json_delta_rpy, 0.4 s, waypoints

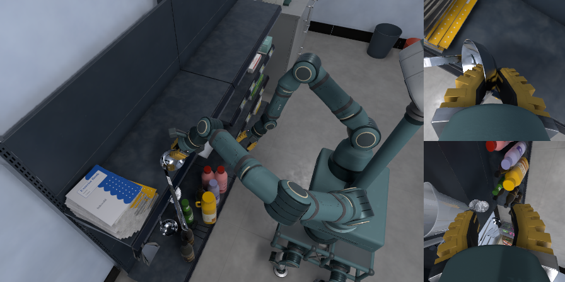R 550 -140 799, 49 27 -83, -87 2 -50, 47. L 701 258 1143, 65 23 -73, 37 -93 3, 2. Camera 311 744 1974, 27 -56 -79, -91 -41 -2

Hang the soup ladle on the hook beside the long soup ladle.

{"right": {"position": {"x": 0.0, "y": 1.3, "z": 0.9}, "rotation": {"roll": -0.3, "pitch": 0.4, "yaw": 0.0}, "grip": 0.52}, "left": {"position": {"x": -105.8, "y": 37.0, "z": -88.2}, "rotation": {"roll": 20.1, "pitch": 3.5, "yaw": -14.0}, "grip": 0.00}}
